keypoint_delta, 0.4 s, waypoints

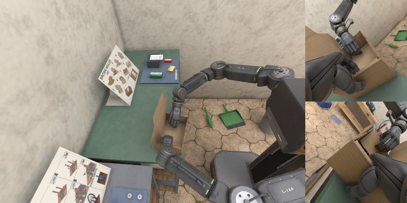R 65 830 538, -16 99 -2, -18 -5 -98, 44, tips 13 12 104, 15 72 105, 3 66 105, -11 62 102, -23 62 92. L 12 782 363, -4 98 17, -16 16 -97, 27, tips 14 -19 104, 17 -57 104, 3 -60 104, -10 -63 102, -23 -65 93. Base. Camera 844, -7 75 66, 100 10 0

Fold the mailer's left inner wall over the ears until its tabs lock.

R498510498503500501505503510t500499500i503495500m500500500r500500500l500500500 L494525499502502491505502499t499493498i500500500m500499501r500504500l500500498 B500500500
